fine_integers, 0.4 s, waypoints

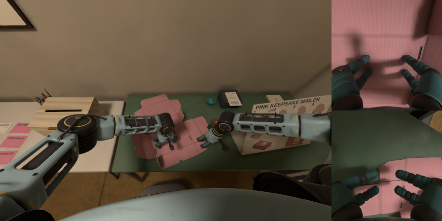R 334 -270 33, -4 13 -99, -23 96 14, 30, tips 19 -23 109, 19 23 109, -19 23 109, -19 -23 109. L 381 -46 15, 0 0 -100, -23 97 -1, 70, tips 19 44 129, 19 -42 129, -19 -43 129, -19 43 129. Base. Head -8 55. Camera 121 -11 703, 57 -8 -82, -14 -99 0
33385,-26968,3311,3695,-30909,-2156,2964,1855,-2291,10942,1857,2293,10919,-1857,2284,10918,-1857,-2297,10925,38114,-4611,1511,-3688,31181,-79,6980,1862,4351,12897,1857,-4248,12947,-1857,-4255,12943,-1857,4322,12900,0,0,0,-1370,9605

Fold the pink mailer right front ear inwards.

33490,-26945,2445,3691,-30895,-2137,2985,1855,-2323,10878,1857,2317,10930,-1857,2308,10930,-1857,-2278,10996,38105,-4494,471,-3671,31185,-6,7024,1860,4156,13011,1857,-4495,13014,-1857,-4428,13027,-1857,4386,12945,0,0,-1,-1359,9604
